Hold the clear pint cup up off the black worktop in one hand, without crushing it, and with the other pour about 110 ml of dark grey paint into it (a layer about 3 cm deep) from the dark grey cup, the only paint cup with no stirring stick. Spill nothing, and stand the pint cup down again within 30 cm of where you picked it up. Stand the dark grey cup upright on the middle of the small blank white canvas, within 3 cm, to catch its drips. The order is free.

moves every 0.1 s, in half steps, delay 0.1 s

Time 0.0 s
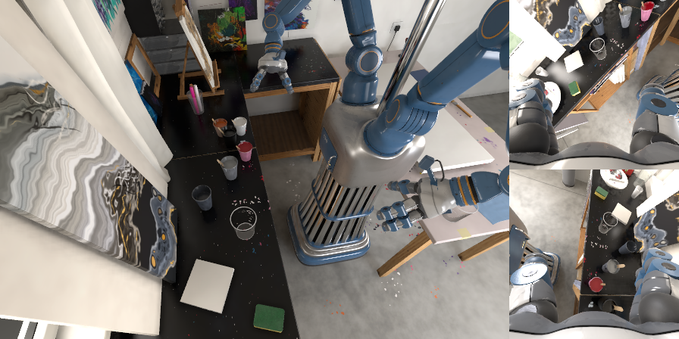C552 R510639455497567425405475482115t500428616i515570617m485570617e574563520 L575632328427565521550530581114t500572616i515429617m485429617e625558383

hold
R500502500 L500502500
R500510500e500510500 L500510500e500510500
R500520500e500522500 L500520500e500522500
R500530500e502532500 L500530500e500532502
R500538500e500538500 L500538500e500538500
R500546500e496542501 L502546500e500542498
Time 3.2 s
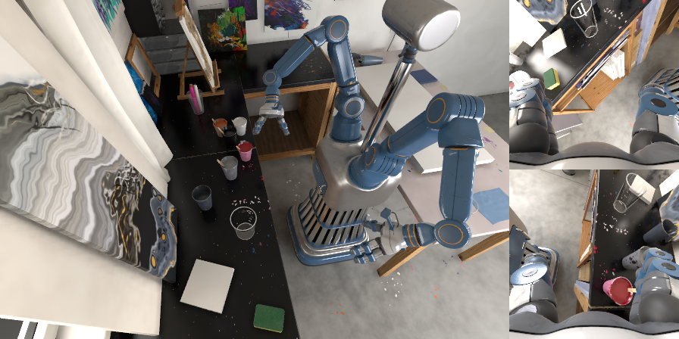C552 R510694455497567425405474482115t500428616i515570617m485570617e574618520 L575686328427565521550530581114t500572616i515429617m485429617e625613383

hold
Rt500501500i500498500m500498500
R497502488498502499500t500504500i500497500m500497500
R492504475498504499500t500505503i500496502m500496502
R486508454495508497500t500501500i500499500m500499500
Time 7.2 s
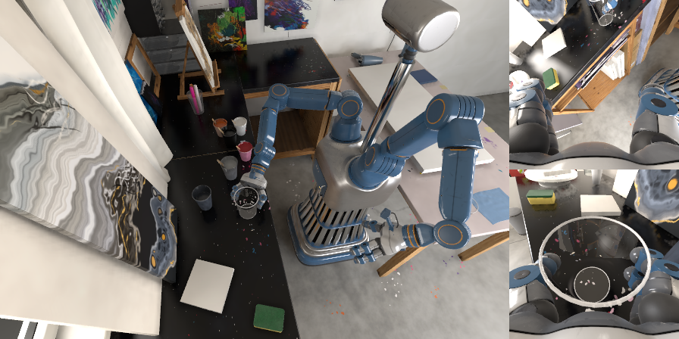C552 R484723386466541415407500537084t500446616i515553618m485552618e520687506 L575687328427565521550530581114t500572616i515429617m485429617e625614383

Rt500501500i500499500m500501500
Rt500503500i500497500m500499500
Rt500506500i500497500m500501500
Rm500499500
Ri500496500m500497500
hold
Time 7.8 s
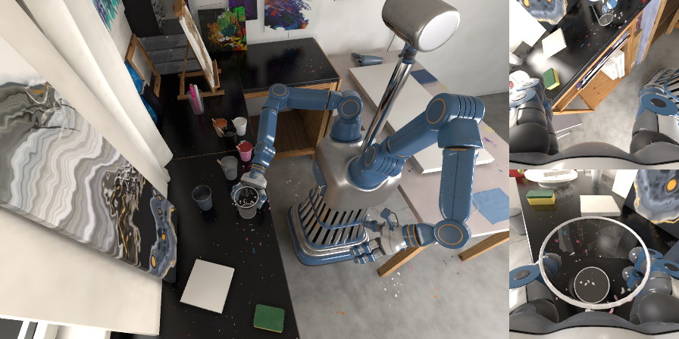C552 R484723386466540415407500537082t500447616i515552617m485551617e520687506 L575687328427565521550530581114t500572616i515429617m485429617e625614383

Rt500504500
L499500502t500498500i500503500m500503500
R500496500 L489502507t500492500i500509500m500509500
R500490500 L478504512502498500500t500488500i500512500m500512500
R500484500 L459506518504498501500t500489500i500511500m500511500
R500482502 L441510527504498501500t500489499i500510499m500510499
R500478502 L424514535506496500500t500496501i500503501m500503501
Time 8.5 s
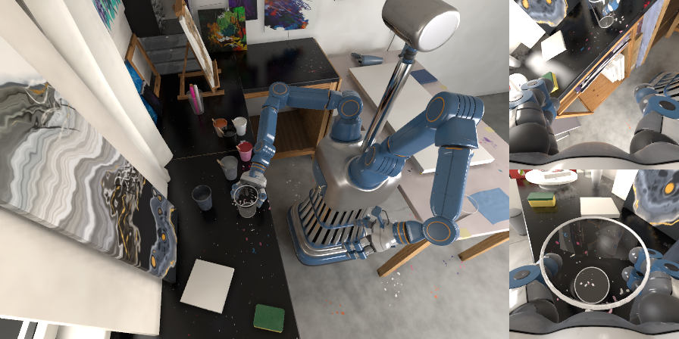C552 R484721386466540415407500537081t500448616i515552617m485551617e521685506 L568688331426564522549528582097t500561616i515441618m485441618e625613384

R501472504 L413514540507496502500t500499500i500501500m500501500
R500466508 L410514543507496502500t500499500i500501500m500501500
R501464512 L408516544506494500500t500491500i500508500m500508500
R501462520e511458518 L408516544506494500500t500500499i500500499m500500499
R499460529e512458524 L408516544507496502500t500497500i500502500m500502500
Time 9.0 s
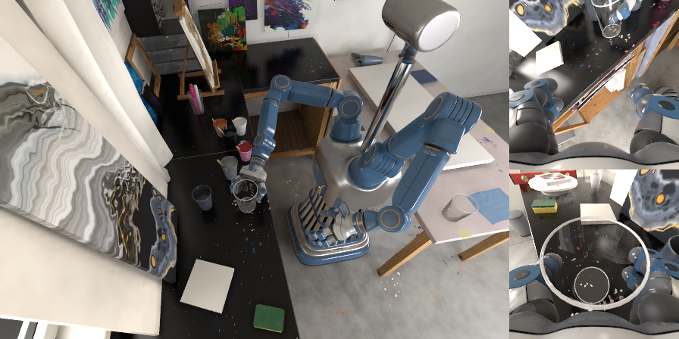C552 R484713388466540415407500537081t500448616i515552617m485551617e522677507 L546692341425562523546524586088t500556616i515445618m485445618e623614382

R499460535 L408516544509496502500t500502500i500499500m500499500
R499462537500498500500 L407516542509494502500
R498466540 L409516541507494502500t500501500
R498466540 L410514543506496500500
R500466539 L407514542506496500500
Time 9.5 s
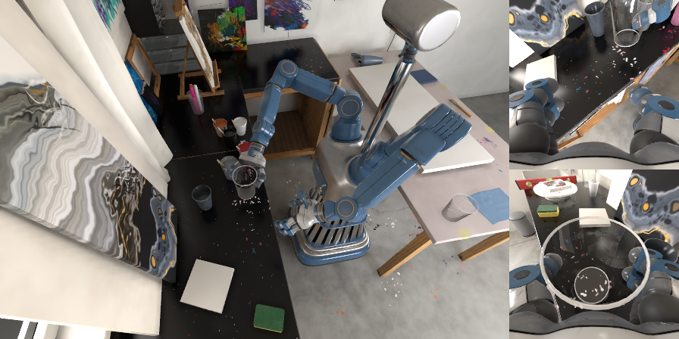C552 R483702398466540415407500537081t500448616i515552617m485551617e527662514 L518697355423560524542517589086t500555616i515446618m485446618e614617373

R500466539 L407516542507496502500
R500464539e565388471 L407516542507496502500
R498462540e566400469 L407514542507496502500
R498458540e552434487 L407514542509494502500
R500466541500498498500 L405516542509494502500
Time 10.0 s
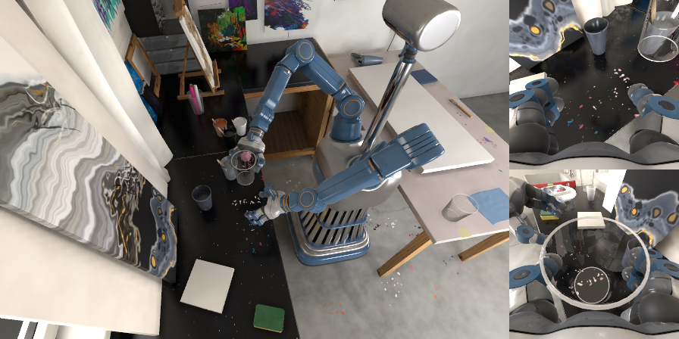C552 R483692409466540415407500537081t500448616i515552617m485551617e541638512 L493702367422557526538510592086t500555616i515446618m485446618e599625364

R498468540 L405514542507496502500
R500472533 L407514542507496502500
R501474527 L407514540507496502500
R498478525 L409514539506496500500
R497482521 L419514537506496500500
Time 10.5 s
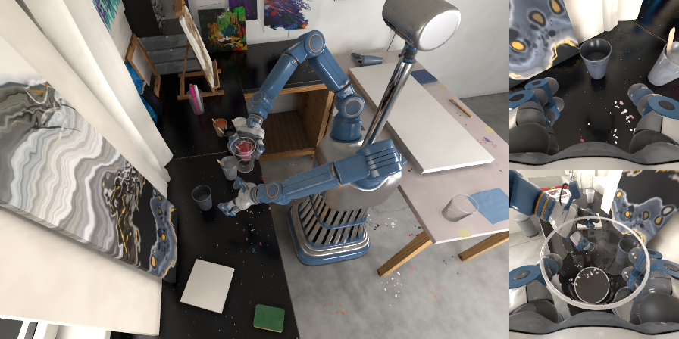C552 R482684419467540414407501536081t500448616i515552617m485551617e551629513 L467706379421554527535504594086t500555616i515446618m485446618e578635362

R500484516i499496500m501497500 L431510530507496502500
R502486510 L451506518
R501492506 L470502512
L484502504500498500500
R500498502
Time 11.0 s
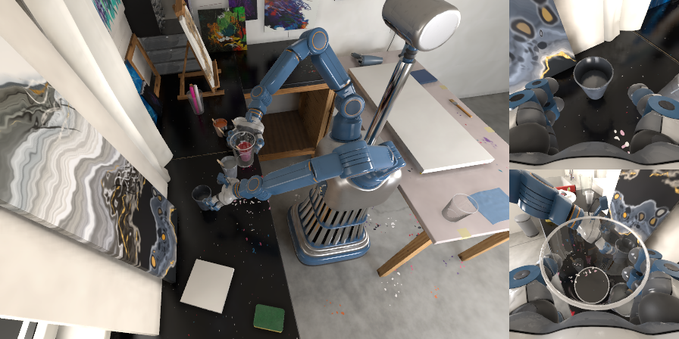C552 R482681422467540414407501536081t500448616i515552617m485550617e554627514 L453709386420553528533500594086t500555616i515446618m485446618e565642369

hold
L502498500
hold
hold
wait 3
L496508501t500496500i500504500m500504500
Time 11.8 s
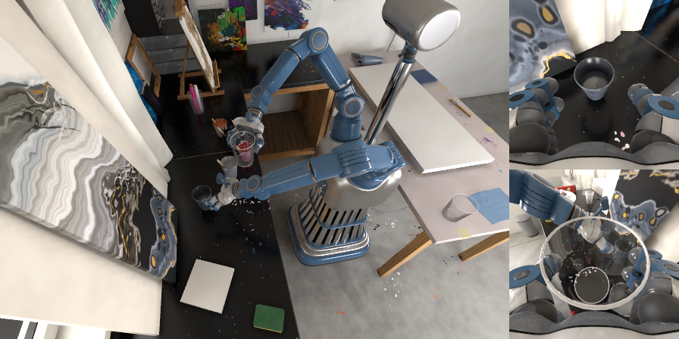C552 R482681422467540414407501536081t500448616i515552617m485550617e554627514 L453709386420553527532500595086t500555616i515446618m485446618e564643369

L491522504
L483542506
L475556508t500500499i500500499m500500499
L469564508t500497500i500502500m500502500
L468564510500502502500t500500499i500500499m500500499
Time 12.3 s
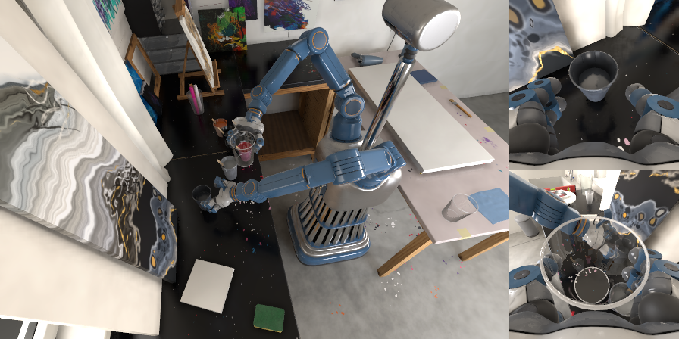C552 R482681422467540414407501536081t500448616i515552617m485550617e554627514 L449718387420553527533500595079t500552616i515450618m485450618e559650367

L466552513t500496500i500503500m500503500
L468538510t500498500i500502500m500502500
L472524511t500493500i500507500m500507500
L479516507t500488500i500512500m500512500
L490506502t500488500i500512500m500512500
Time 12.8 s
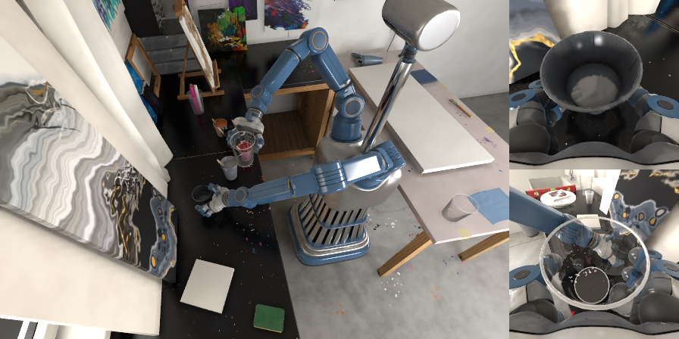C552 R482681422467540414407501536081t500448616i515552617m485550617e554627514 L440731390420553529534500594074t500549616i515452617m485452617e551664369

Lt500488500i500512500m500512500
L500498500t500490500i500499500m500512500
Lt500499500i500501500m500500499
Lt500497499i500504499m500501499
Lt500494498i500508499m500504499
